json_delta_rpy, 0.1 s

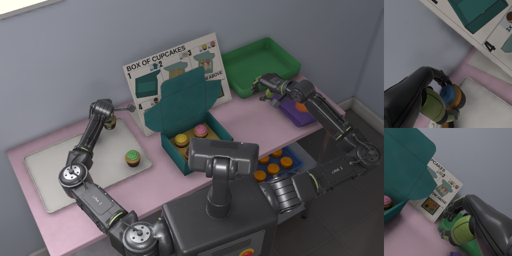R 504 -386 207, 40 13 -91, 87 27 42, 22, tips 15 28 125, 24 65 125, 6 65 126, -10 40 66, -21 39 59. L 713 160 82, 14 4 -99, -97 20 -13, 52, tips 15 -12 124, 24 -79 126, 6 -78 125, -10 -40 62, -22 -39 56. Base. Camera -599 313 1422, 63 -24 -74, -37 -93 -1

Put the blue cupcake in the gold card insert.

{"left": {"position": {"x": -16.1, "y": 5.3, "z": 14.6}, "rotation": {"roll": 0.2, "pitch": 0.3, "yaw": -1.8}, "grip": 0.39}}
